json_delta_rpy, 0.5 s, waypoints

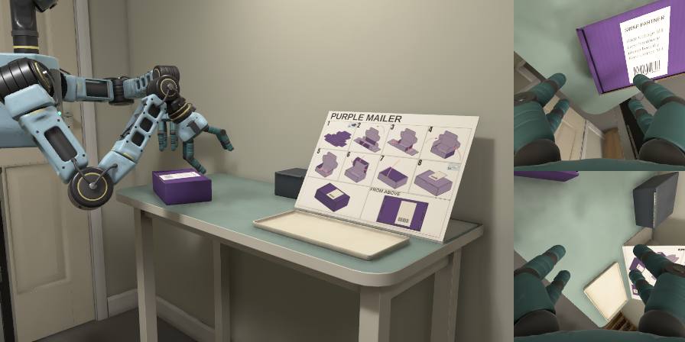R 515 -169 949, 59 6 -81, 80 9 59, 79, tips 18 -48 131, 19 48 131, -19 48 131, -19 -48 131. L 431 132 951, 0 -1 -100, -21 -98 1, 79, tips 18 47 131, 19 -47 131, -19 -48 131, -19 48 131. Base. Camera 266 -1377 1126, 29 94 -17, 96 -29 0

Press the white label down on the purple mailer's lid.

{"right": {"position": {"x": -0.1, "y": -0.3, "z": 0.0}, "rotation": {"roll": 0.1, "pitch": 0.0, "yaw": -0.2}, "thumb": {"thumb_x": 0.0, "thumb_y": 0.2, "thumb_z": -0.3}, "index": {"index_x": 0.0, "index_y": 0.4, "index_z": 0.0}, "middle": {"middle_x": 0.0, "middle_y": 0.6, "middle_z": -0.1}, "ring": {"ring_x": 0.0, "ring_y": -0.4, "ring_z": 0.0}}, "left": {"position": {"x": -7.2, "y": 81.2, "z": 24.2}, "rotation": {"roll": 0.4, "pitch": 0.5, "yaw": 0.0}, "grip": 0.71, "thumb": {"thumb_x": 0.0, "thumb_y": -0.3, "thumb_z": -0.1}, "index": {"index_x": 0.0, "index_y": -0.3, "index_z": -0.2}, "middle": {"middle_x": 0.0, "middle_y": 0.2, "middle_z": 0.0}, "ring": {"ring_x": 0.0, "ring_y": -0.2, "ring_z": -0.1}}, "base": {"forward": 0.0, "left": 0.2, "turn_left": 0.0}}
